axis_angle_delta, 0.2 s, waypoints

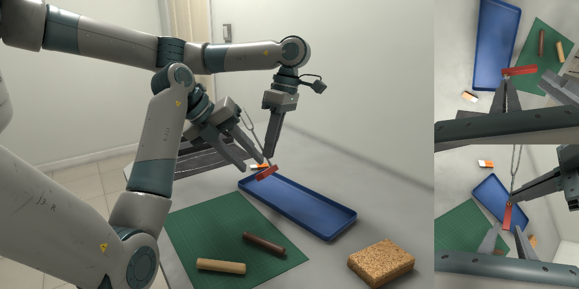R 580 30 154, 61 -10 -79, 63 -55 55, 40. L 660 85 138, -26 -3 -96, -77 -60 23, 5. Camera 320 -512 476, 29 86 -41, 94 -34 -6

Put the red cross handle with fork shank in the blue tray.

right position: -1.2 -2.3 1.5; rotation: -0.46 0.02 -0.89 0.3
left position: 2.0 -1.4 -1.7; rotation: -0.70 -0.70 -0.11 13.5; gripper: 0.0
